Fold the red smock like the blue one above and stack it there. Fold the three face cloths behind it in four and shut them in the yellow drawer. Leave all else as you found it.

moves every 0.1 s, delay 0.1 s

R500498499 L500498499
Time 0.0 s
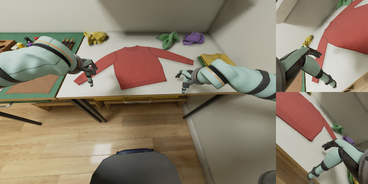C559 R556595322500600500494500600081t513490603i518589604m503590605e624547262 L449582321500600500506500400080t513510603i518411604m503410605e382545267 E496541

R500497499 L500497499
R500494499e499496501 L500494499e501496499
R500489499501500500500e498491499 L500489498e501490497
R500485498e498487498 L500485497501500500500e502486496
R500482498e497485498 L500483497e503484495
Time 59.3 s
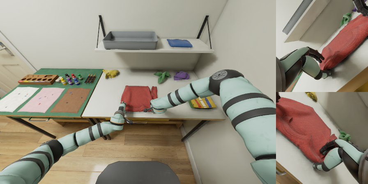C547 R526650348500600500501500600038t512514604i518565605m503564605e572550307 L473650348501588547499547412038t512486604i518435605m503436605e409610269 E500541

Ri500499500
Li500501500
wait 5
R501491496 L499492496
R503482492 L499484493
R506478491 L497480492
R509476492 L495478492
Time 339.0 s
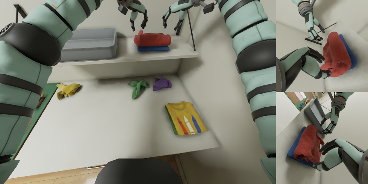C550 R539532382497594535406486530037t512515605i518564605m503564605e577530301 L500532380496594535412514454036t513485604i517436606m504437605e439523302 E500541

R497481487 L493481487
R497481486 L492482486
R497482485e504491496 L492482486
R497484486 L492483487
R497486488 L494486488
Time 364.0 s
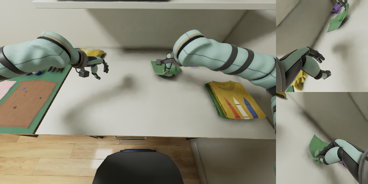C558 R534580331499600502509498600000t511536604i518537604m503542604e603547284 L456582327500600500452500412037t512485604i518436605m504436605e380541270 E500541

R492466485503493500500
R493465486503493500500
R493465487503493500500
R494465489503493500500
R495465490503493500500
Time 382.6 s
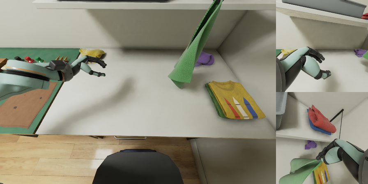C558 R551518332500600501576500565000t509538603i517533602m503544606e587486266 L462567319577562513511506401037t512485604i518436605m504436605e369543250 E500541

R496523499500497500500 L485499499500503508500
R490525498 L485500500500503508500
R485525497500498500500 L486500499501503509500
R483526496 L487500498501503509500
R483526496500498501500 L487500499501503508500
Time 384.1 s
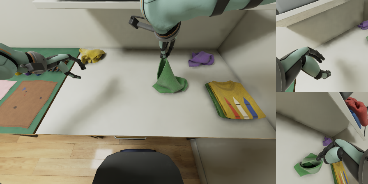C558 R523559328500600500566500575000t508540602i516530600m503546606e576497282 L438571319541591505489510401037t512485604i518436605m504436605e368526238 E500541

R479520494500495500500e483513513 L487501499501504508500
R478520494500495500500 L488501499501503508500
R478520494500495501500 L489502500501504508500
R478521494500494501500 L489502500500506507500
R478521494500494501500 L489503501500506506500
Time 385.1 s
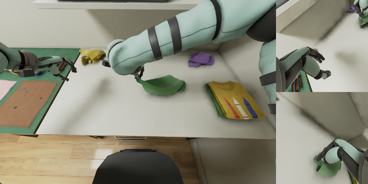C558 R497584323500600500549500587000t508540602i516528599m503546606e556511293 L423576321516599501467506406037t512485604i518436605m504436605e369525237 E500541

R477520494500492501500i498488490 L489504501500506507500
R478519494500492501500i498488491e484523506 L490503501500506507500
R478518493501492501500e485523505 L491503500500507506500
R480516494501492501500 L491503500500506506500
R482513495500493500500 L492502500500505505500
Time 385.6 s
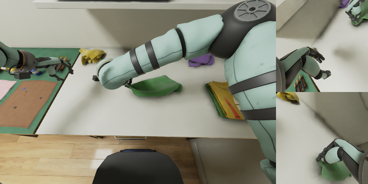C558 R484595320500600500536500593000t507540602i516527599m503546606e546521295 L417579322504600500455502411037t512485604i518436605m504436605e368526237 E500541

R486511495500495500500 L494501500500503504500
R493506497 L497500500
R499501499501499501500
L501498499501501500500
hold
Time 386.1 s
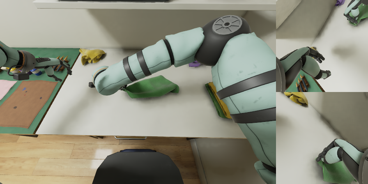C558 R479600319500600500531500595000t507540602i516527599m503546606e541526296 L414580322500600500452500412037t512485604i518436605m504436605e368527238 E500541

L501498498500500500500
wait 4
L501497499
R501498499 L502497500
hold
R501498499 L501498499
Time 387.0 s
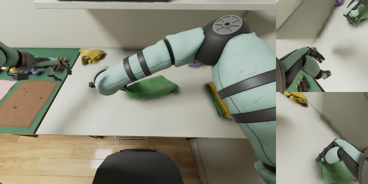C558 R479600319500600500531500595000t507540602i516527598m503546606e541526296 L415580322500600500452500412037t512485604i518436605m504436605e368527238 E500541

hold
hold
R506491499500498500500
R510483499500496500500
R513479499500494500500
R515476499500493500500
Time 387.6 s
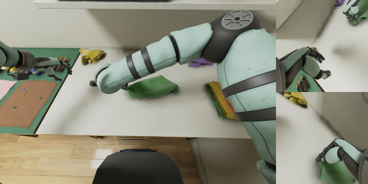C558 R481596319500600500528500596000t507540602i516527598m503546606e544524296 L415580322500600500452500412037t512485604i518436605m504436605e369527238 E500541

R516474499500492500500
R517472499500492500500
R517471499500492500500
R517472499499491499500
R517472499499490499500
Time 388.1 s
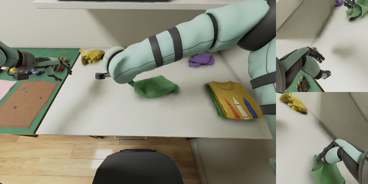C558 R490582319499600500513500599000t507541602i516527598m503546606e559516294 L415580322500600500452500413037t512485604i518436605m504436605e368527238 E500541

R516472499500490500500
R516471499500489500500
R516471499500489500500
R515471500500489500500
R515471500500489500500
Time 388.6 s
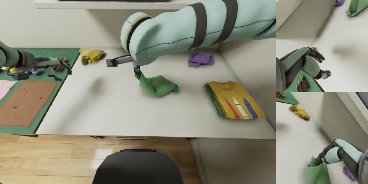C558 R498567319500600500493500600000t507541602i516527598m503546607e574511290 L414580322500600500452500413037t512485604i518436605m504436605e368527238 E500541

R516472499500489500500
R516471499500489500500e521502492
R515471499500489500500
R514471499499489500500
R513470499499489500500
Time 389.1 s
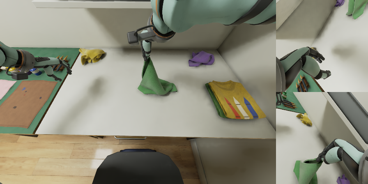C558 R507550319500600500470500595000t507541602i516527598m503546607e589509284 L414579322500600500452500412037t512485604i518436605m504436605e368526238 E500541

R512469499500488500500
R511469499500487500500
R510469499500487500500
R509469499500487500500
R509469499500487500500
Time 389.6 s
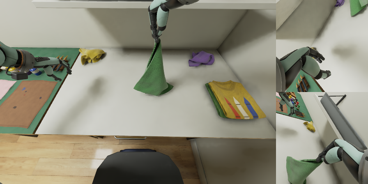C558 R513533319500600500448500585000t507541602i516526598m503546607e595508280 L414579322500600500452500412037t512485604i518436605m504436605e368526238 E500541

R509469499500487500500t512533477m501480489
R509469499500487500500
R509470499500487500500
R508472499500487500500
R507475499500489500500
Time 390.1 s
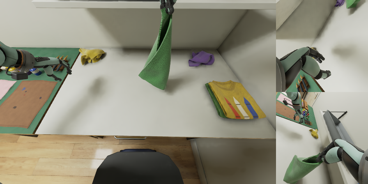C558 R517518319500600500430500571000t507542602i516526598m503547607e595507278 L414579322500600500452500412037t512485604i518436605m504436605e368526238 E500541

R506480499500493500500
R504489498500496500500
R502495498
hold
R501499499
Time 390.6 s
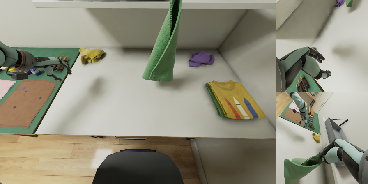C558 R519510319500600500421500562000t506542602i516526598m503547607e594505278 L414579322500600500452500412037t512485604i518436605m504436605e368526238 E500541

hold
hold
hold
hold
hold
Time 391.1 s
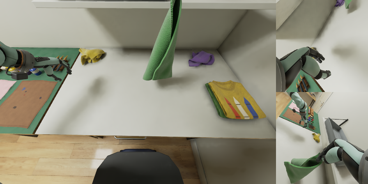C558 R519510319500600500421500562000t506542602i516526598m503547607e594505278 L414579322500600500452500412037t512485604i518436605m504436605e368526238 E500541

hold
hold
hold
hold
hold
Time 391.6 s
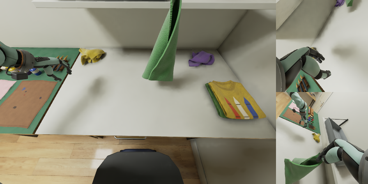C558 R519510319500600500421500562000t506542602i516526598m503547607e594505278 L414579322500600500452500412037t512485604i518436605m504436605e368526238 E500541

hold
hold
hold
hold
hold
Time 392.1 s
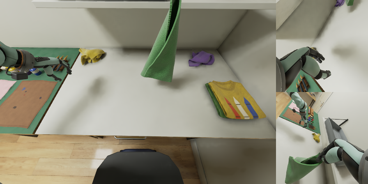C558 R519510319500600500421500562000t506542602i516526598m503547607e594505278 L414579322500600500452500412037t512485604i518436605m504436605e368526238 E500541

hold
hold
hold
hold
hold
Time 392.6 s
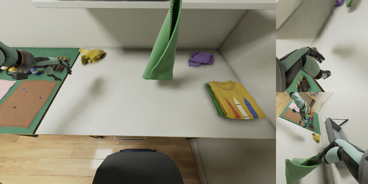C558 R519510319500600500421500562000t506542602i516526598m503547607e594505278 L414579322500600500452500412037t512485604i518436605m504436605e368526238 E500541

hold
hold
hold
hold
hold
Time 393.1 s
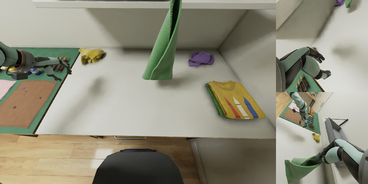C558 R519510319500600500421500562000t506542602i516526598m503547607e594505278 L414579322500600500452500412037t512485604i518436605m504436605e368526238 E500541

hold
hold
hold
hold
hold
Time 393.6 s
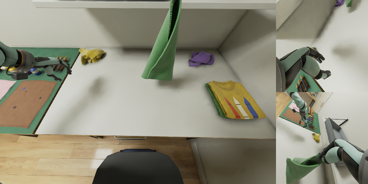C558 R519510319500600500421500562000t506542602i516526598m503547607e594505278 L414579322500600500452500412037t512485604i518436605m504436605e368526238 E500541

hold
hold
hold
hold
hold
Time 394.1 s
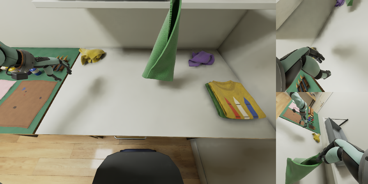C558 R519510319500600500421500562000t506542602i516526598m503547607e594505278 L414579322500600500452500412037t512485604i518436605m504436605e368526238 E500541

hold
hold
hold
hold
hold
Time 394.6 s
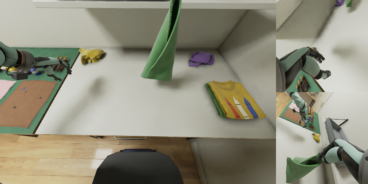C558 R519510319500600500421500562000t506542602i516526598m503547607e594505278 L414579322500600500452500412037t512485604i518436605m504436605e368526238 E500541

hold
hold
hold
hold
hold
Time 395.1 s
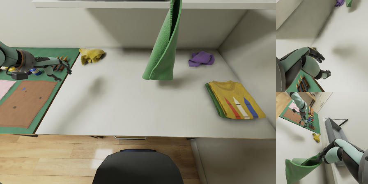C558 R519510319500600500421500562000t506542602i516526598m503547607e594505278 L414579322500600500452500412037t512485604i518436605m504436605e368526238 E500541

hold
hold
hold
hold
hold
R501499500 L506497498500498498500
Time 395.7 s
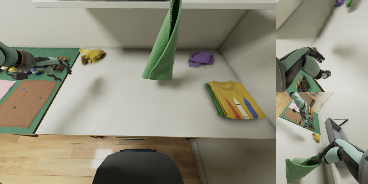C558 R519510319500600500421500562000t506542602i516526598m503547607e594505278 L414579322500600500452500412037t512485604i518436605m504436605e368526238 E500541

R501500501 L511497498500496495500
R502501501 L514496498500495492500
R502501501 L515496497499493490500
R502501501 L517496497499492489500
R502501502 L518495497500493488500
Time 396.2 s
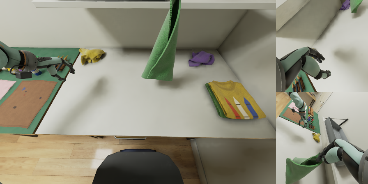C558 R519511320500600500421500562000t506542602i516526598m503547607e594506279 L420578321511599499459504409037t512485604i518436605m504436605e368526238 E500541

R502501502 L518495497500493488500
R501501502 L519496497499492488500
R501501502 L519496497499492488500
R502501502 L519496497500493489500
R502501502 L519496497500493489500
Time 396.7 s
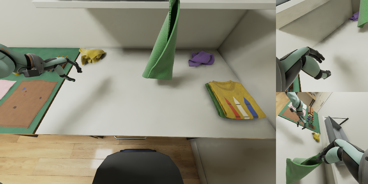C558 R520513322500600500421500562000t506542602i516526598m503547607e594507279 L431577321533594501475510404037t512485604i518436605m504436605e368526238 E500541

R502501502 L518496497500492488500
R501501501 L519496497500492488500
R501501501 L519496497499493489500
R502502502 L519496497499493489500
R502502502 L520497496499493488500
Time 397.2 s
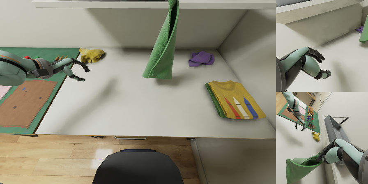C558 R520514324500600500421500562000t506542602i516526598m503547607e594508280 L442575320552585506492513401037t512485604i518436605m504436605e368529239 E500541

R502501501 L521497496499495487500
R502501501 L522496496498497487500e500513511
R502501501 L523497495498498486500e500515511
R502502501 L523497495498499486500
R501503502 L523498495498499487500
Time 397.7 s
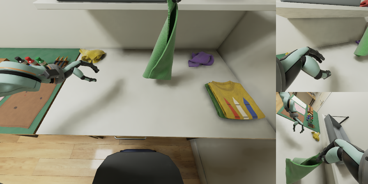C558 R521517326500600500421500562000t506542602i516526598m503547607e594510281 L455574318573568509504509400037t512485604i518436605m504436605e368537245 E500541

R501501502 L523496495498498487500
R501501501 L523497495498498486500
R502501501 L523497494498499486500
R502502501 L522497494498499487500
R502501501 L521498495498498487500
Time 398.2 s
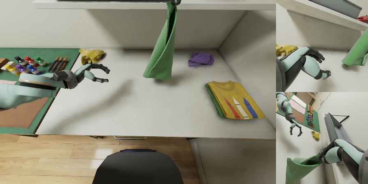C558 R521518327500600500421500562000t506542602i516526598m503547607e594510281 L467572316586550508507504400037t512485604i518436605m504436605e369550249 E500541

R501501501 L518498496499498489500
R501501500 L515497497499499492500
L509497498
R501498499 L503498498
hold
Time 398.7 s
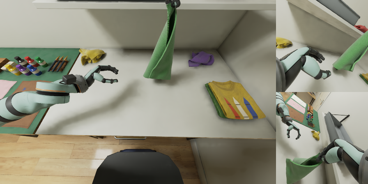C558 R522519328500600500421500562000t506542602i516526598m503547607e595511281 L476571314593535509510499401037t512485604i518436605m504436605e373566253 E500541

hold
hold
hold
L500499499
Ri499490492
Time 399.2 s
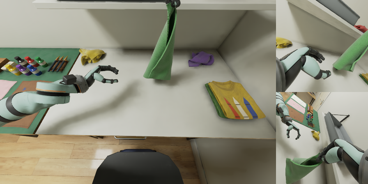C558 R522519328500600500421500562000t506542602i516526598m503547607e595511281 L476571314593535509510500400037t512485604i518436605m504436605e373566253 E500541

hold
hold
hold
hold
hold
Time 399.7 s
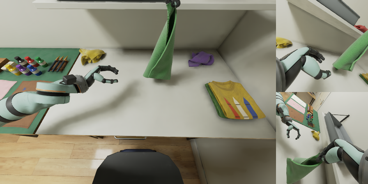C558 R522519328500600500421500562000t507542602i516526598m503547607e595511281 L476571314593535509510500401037t512485604i518436605m504436605e373566253 E500541

hold
L506498499501499499500t500497500i500503500m500503500
L512498498t501492499i500506499m500502500
L515497498500498498500t500498500i500502500e512516513
L517496498500496498500t501493499i500505499m500502500
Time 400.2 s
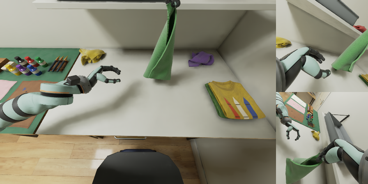C558 R522519328500600500421500562000t507542602i516526598m503547607e595511281 L479571314594534511511500401030t513481604i518440605m504438605e375569254 E500541

L519497498501496498500t500502501i500498501m500501501
L520496497501496498500i500499500m500501500
L520496497501496498500
L520497498501496497500i500499500
L521497498501496497500
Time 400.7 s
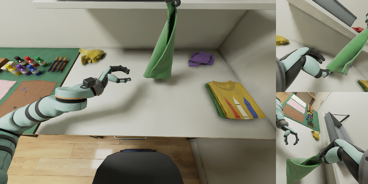C558 R522519328500600500421500562000t507542602i516526598m503547607e594511281 L490569314594529518519501402030t513482605i518439605m504439605e385582262 E500541

L521497498500496498500e526517514
L520497498500496498500e526515512
L520497499501497498500e530522506
L519499500501498499500e532524502
L519501501500499499500
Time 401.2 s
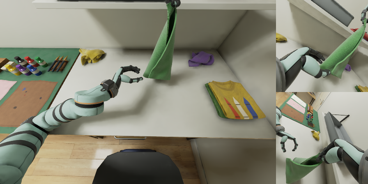C558 R521519328500600500421500562000t507542602i516526598m503547607e594511281 L500568314594525525525501403031t513482605i518439605m504439605e402594268 E500541

L499500501500500500500
hold
L498499500500500500500
hold
hold
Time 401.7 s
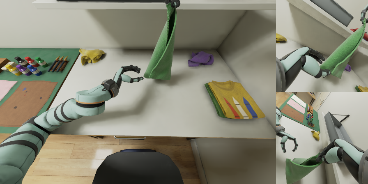C558 R521519328500600500421500562000t507542602i516526598m503547607e594511282 L500569314593525525525501403031t513482605i518439605m504439605e401594268 E500541

L499498499
hold
hold
hold
Le496493503
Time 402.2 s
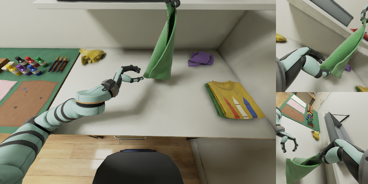C558 R522519328500600500421500562000t507542602i516526598m503547607e594511282 L500569314593525525525501403031t513482605i518439605m504439605e402594269 E500541

Le487477511
Le482463517
Le483458517
Le486458516
Le491466512
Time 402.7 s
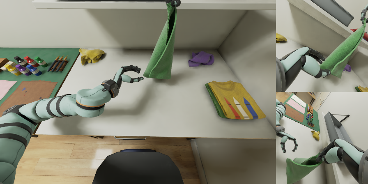C558 R522519328500600500421500562000t507542602i516526598m503547607e594511281 L500569314594525525526501403031t513482605i518439605m504439605e395576276 E500541

hold
hold
hold
hold
hold
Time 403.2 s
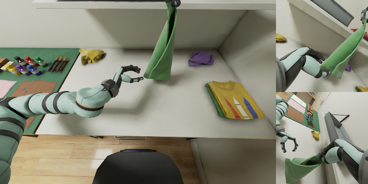C558 R522519328500600500421500562000t507542602i516526598m503547607e595511281 L500569314594525525525501403031t513482605i518439605m504439605e394572277 E500541

hold
hold
hold
L503499500500502502500
L507499500499504505500e504496505
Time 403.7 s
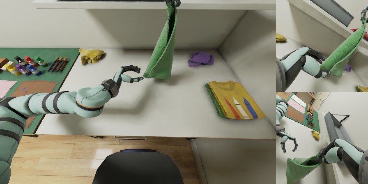C558 R522519328500600500421500562000t507542602i516526598m503547607e595511281 L501569314594526524524501403031t513482605i518439605m504439605e394572278 E500541

L510498500498506507500e506495507
L512498501498508508500e507492509
L513499502498509510500e507490510
L513500502498508509500
L514501501499506506500
